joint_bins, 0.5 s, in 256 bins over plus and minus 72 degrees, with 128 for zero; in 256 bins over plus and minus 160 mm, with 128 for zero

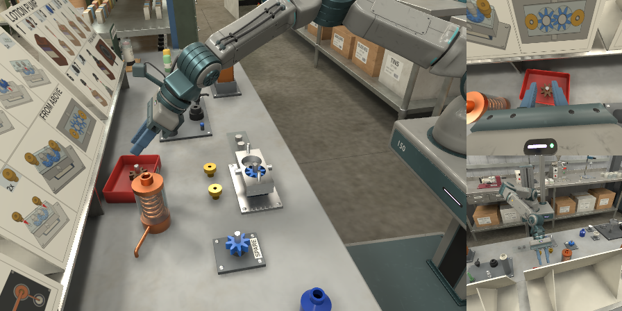R joints 37 66 65 77 -90 37 -136, 828 -37 907, 69 4 -73, 7 -100 1, 30. Torso joints 461. Base. Camera 681 594 1296, -8 -81 -57, -99 13 -4

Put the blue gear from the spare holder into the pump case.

142 111 133 170 113 119 152 70 127 128 128 128
